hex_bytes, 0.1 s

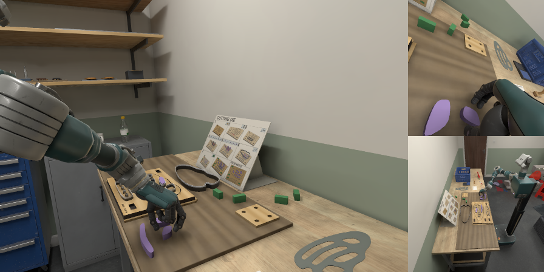R -125 375 642, 0 100 -1, 100 0 -2, 39, tips 15 20 124, 23 74 125, 6 74 125, -10 40 66, -21 39 59. Base. Camera 416, -1 19 98, 100 5 0

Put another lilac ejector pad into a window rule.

801804825800800800B0D80080D8008007F38008007EF800800800800800800800800800800
